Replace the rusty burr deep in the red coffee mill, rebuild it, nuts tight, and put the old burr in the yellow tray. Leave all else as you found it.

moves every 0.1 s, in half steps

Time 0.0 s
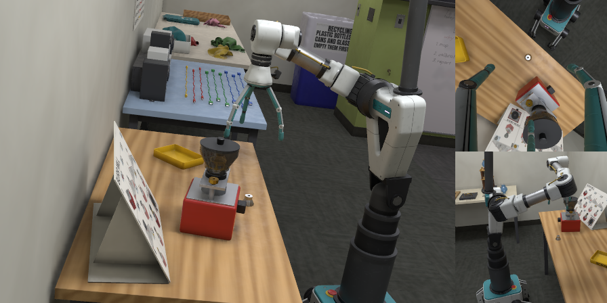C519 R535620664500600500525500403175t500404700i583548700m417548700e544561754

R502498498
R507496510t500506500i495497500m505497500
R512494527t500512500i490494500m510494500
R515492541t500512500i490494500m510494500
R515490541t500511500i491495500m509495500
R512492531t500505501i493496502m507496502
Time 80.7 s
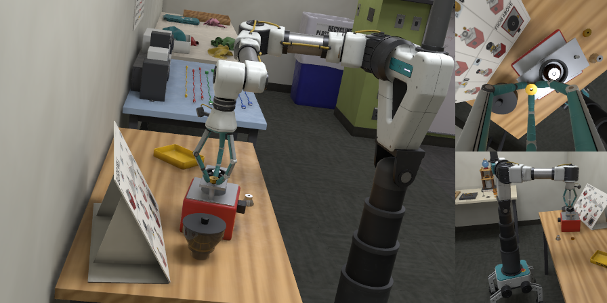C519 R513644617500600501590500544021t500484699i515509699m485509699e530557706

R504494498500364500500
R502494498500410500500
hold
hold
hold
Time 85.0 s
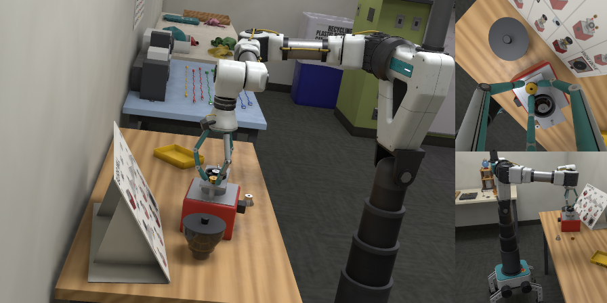C519 R513643617500600500455500589032t500478699i520512699m480511699e531564707

Rm504498500
Rt500504500i497498500m504498500
Rt500504500i497498500m504498500
Rt500499500i497498500m504498500
Rt500501500i499499500m501499500
Rt500507498i492495497m508495497
Rt500514496i484491494m516490494
Rt500517494i479488492m521488491
R502498500500492502500i480489492
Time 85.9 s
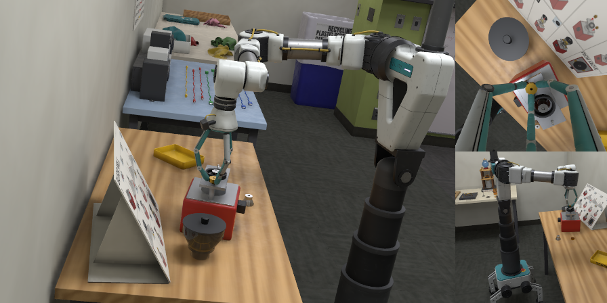C519 R513644617500600500455500589022t500483699i515509699m486508699e531564707

R502498500500452500500t500515495e498488498
R502496500500404500500
R502496500500366500500m520490492
R502496500500348500500t500510497i488490495m515496495
R502496500500342500500e500492502
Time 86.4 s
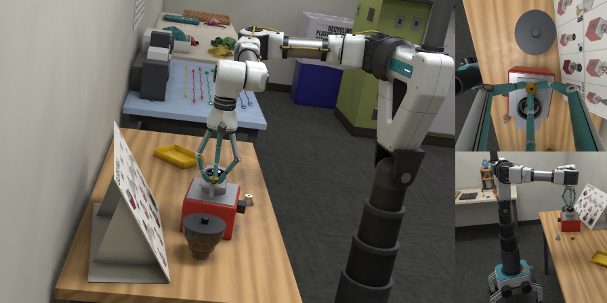C519 R513643617500600500408500539021t500483699i515510699m485507699e531562707

R502498498500340500500t500511497i486488494m518495494
R502498498500340500500t500513496i483487493m520494493e498484496
R502498498500338500500t500515495i481486492m522493492
R502498498500338500500
R504498498500338500500
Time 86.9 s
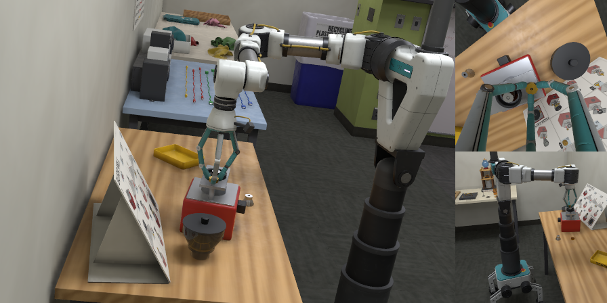C519 R513644617500600500422500437021t500483698i515510699m486507699e531560707

R504498498500338500500i482485492e500492502
R504498498500338500500
R504498498500338500500
R504498498500340500500t500514496m523494492e500492500
R504498498500340500500
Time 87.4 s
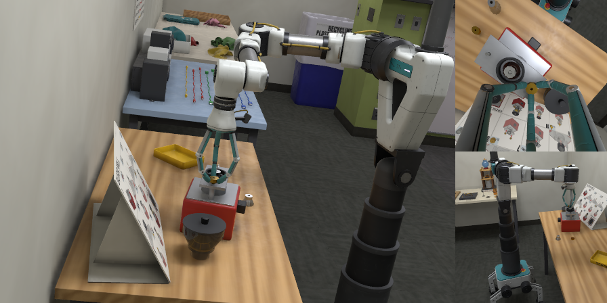C519 R513643617500600500519500402021t500484698i515510699m486508699e531558707

R506498498502340500500
R506498498502338500500e500492500
R506498500502338500500
R506498500500338500500
R506498502500338500500e500494504
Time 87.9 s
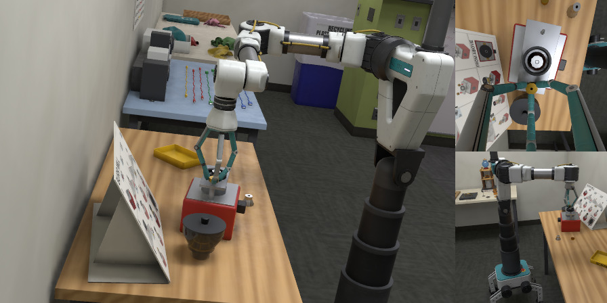C519 R513643617500600500596500471021t500483699i516509699m486508699e531557706

R504498502500338500500
R504498502502338500500
R504498502502340500500e500492502
R502498502502348500500i481486492m522495492
R502498502500388500500
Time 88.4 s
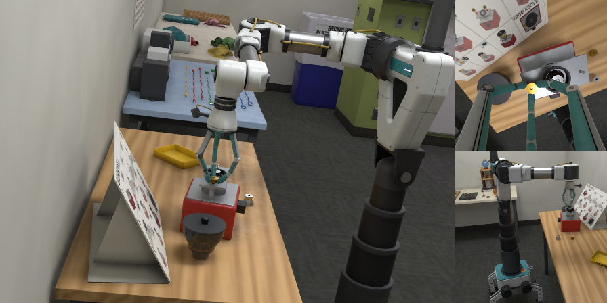C519 R513643617500600500572500569021t500483699i516509699m487508699e530555706

R502498502500434500500
hold
hold
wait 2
Rt500511496i485490494m517496494
R500498502500504500500t500504499i495497498m506499498
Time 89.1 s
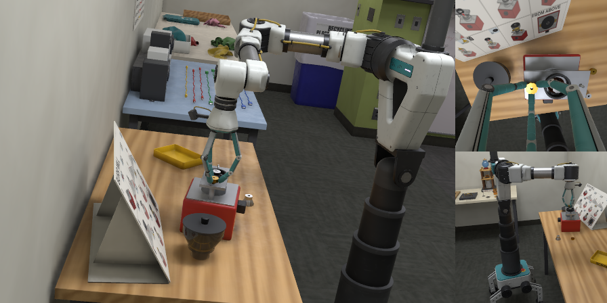C519 R514643617500600500557500582021t500483699i516509699m487509699e530555706

R500498502500506500500t500499500i501500500m499500500
R500498502500516500500t500499500i501500500m499501500
R500494502502554500500t500498500i502500500m499501500e500496502
R502490502502598500500t500498500i502501500m499501500
R502488500502634500500t500497500i503502500m498502500
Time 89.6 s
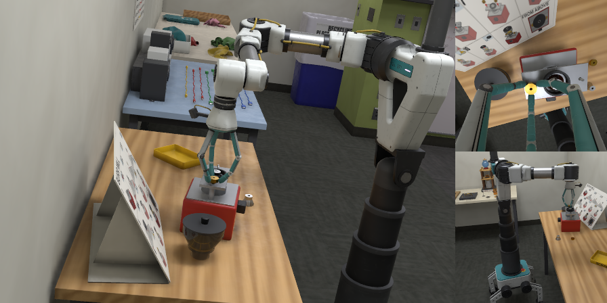C519 R513643617500600500574500567028t500480699i518510699m484510699e530555706

R502488498500652502500e500498502
R502492498500658502500t500499500i501501500e500500502
R502494498500660502500e500500502
R502496498500660500500t500499500m498501500
R502496498500660500500
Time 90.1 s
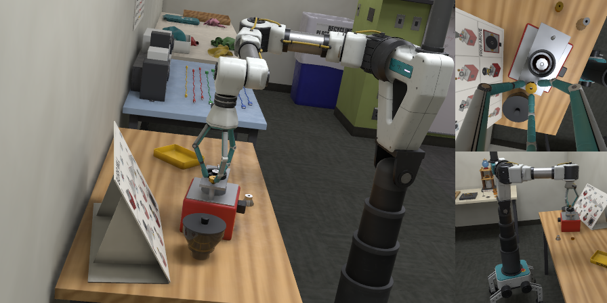C519 R513642617500600500595500470032t500478699i520512699m482512699e530555706

R502498498500660500500m498500500e500508500
R504498498500660500500t500499500
R504498498500660500500m499500500
R504498498500660500500e500506500
R502498500500660500500
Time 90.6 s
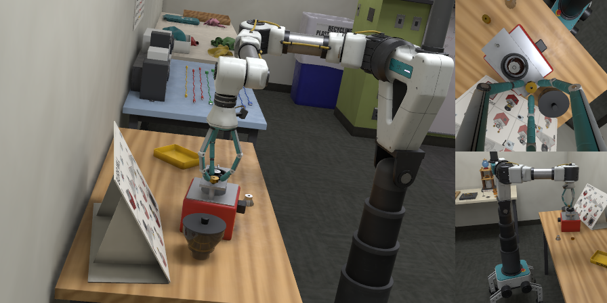C519 R513642617500600500519500402035t500476699i520512699m480512699e531557706

R502498500500660500500
R502498500500660500500e500504500
R504498498500660500500
R502498498500660500500
R504498498500660500500
